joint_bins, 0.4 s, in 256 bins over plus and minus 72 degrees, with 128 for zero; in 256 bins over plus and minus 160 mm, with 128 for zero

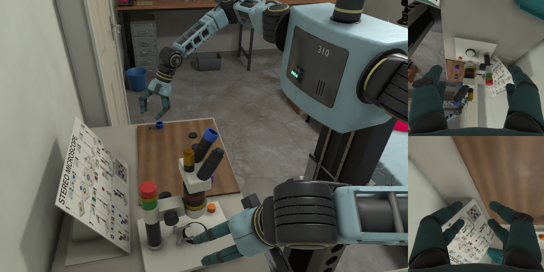R joints 80 92 -108 106 -98 36 48, 446 -443 191, 42 11 -90, -78 55 -30, 45, tips 19 -31 131, 19 31 131, -19 30 131, -19 -30 131. L joints 113 80 -118 107 -58 68 25, 443 273 347, 6 -54 -84, 99 12 0, 112, tips 19 66 131, 19 -66 131, -19 -66 131, -19 66 131. Torso joints 857. Base. Camera 623 567 811, -29 -75 -59, -93 36 1

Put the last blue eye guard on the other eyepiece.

116 122 119 93 199 112 88 102 128 128 128 128 128 128 128 128 128 128 128 128 128 128 128 128 128 128 128 255 128 128 128 128 128 128 128 128 128 128 128 128 128 128 128 128
